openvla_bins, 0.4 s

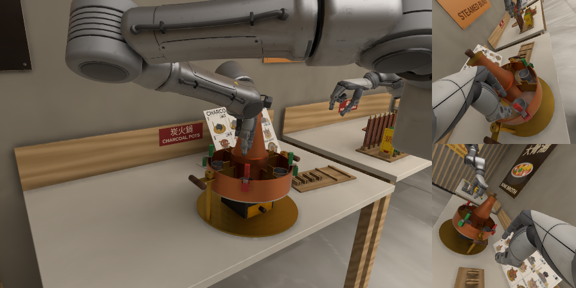R 456 -129 1135, -44 86 27, -89 -39 -24, 22, tips 14 24 134, 17 77 136, 7 47 80, -11 44 71. L 89 11 876, -1 94 35, -33 33 -88, 14, tips 15 -29 134, 16 -72 136, 7 -47 80, -11 -44 71. Base. Camera 577, 3 -94 -34

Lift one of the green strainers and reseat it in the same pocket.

126 133 131 128 117 124 53 128 128 128 128 128 128 128 128 128 128 128 128 122 92 125 127 180 147 36 128 128 128 128 128 128 128 128 128 128 128 128 128 128 128
